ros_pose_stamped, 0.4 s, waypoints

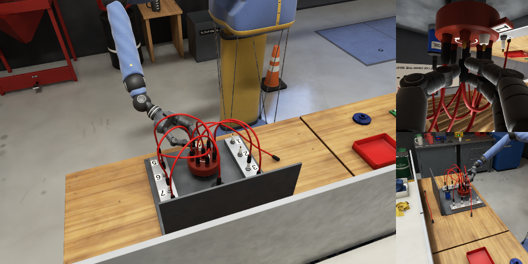R 763 -641 170, 72 58 -39, -62 78 1, 5, tips 0 -13 175, 15 13 176, -15 16 178. Base. Camera 1610 -836 1003, -72 19 -67, 30 95 -4
pose: {position: {x: 0.7634, y: -0.6412, z: 0.1701}, orientation: {x: -0.273, y: 0.787, z: 0.185, w: 0.522}}
gripper: {position: 0.0053}
thumb: {thumb_x: 0.0000, thumb_y: -0.0132, thumb_z: 0.1750}
index: {index_x: 0.0152, index_y: 0.0134, index_z: 0.1764}
middle: {middle_x: -0.0152, middle_y: 0.0160, middle_z: 0.1778}
base: {forward: 0.0000, left: 0.0000, turn_left: 0.000}

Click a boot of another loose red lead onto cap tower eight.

pose: {position: {x: 0.7622, y: -0.6434, z: 0.1604}, orientation: {x: -0.270, y: 0.811, z: 0.182, w: 0.486}}
gripper: {position: 0.0000}
thumb: {thumb_x: 0.0000, thumb_y: 0.0184, thumb_z: 0.1564}
index: {index_x: 0.0152, index_y: -0.0087, index_z: 0.1664}
middle: {middle_x: -0.0152, middle_y: -0.0170, middle_z: 0.1599}
